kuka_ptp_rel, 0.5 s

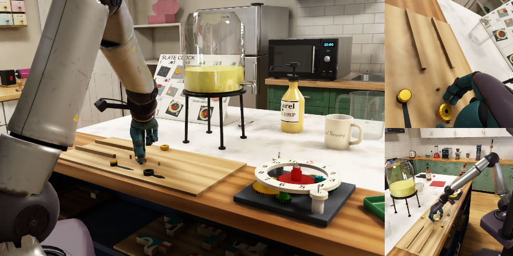R joints -31 26 32 103 8 21 -35, 292 466 25, 0 0 -100, 10 99 0, 40, tips 15 19 124, 23 74 125, 6 74 125, -10 40 66, -21 39 59. Torso joints 613. Base. Camera 187 -543 359, 24 94 -25, 97 -26 -3

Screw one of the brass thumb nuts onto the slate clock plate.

GRIP(29.6)
SET_thumb({thumb_x 0.1, thumb_y 3.9, thumb_z 1.0})
SET_index({index_x 0.1, index_y -6.8, index_z 0.0})
SET_middle({middle_x 0.0, middle_y -6.0, middle_z 0.0})
